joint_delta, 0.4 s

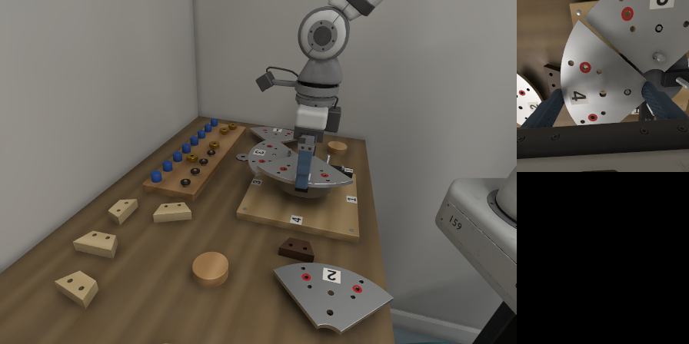R joints 20 18 128 0 34 -2, 431 -137 120, -1 0 -100, -32 -95 0, 105. Torso joints 554. Base. Camera 575 338 388, -10 -86 -51, -99 9 6

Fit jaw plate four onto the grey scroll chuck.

R501511504501485499490 B500500500
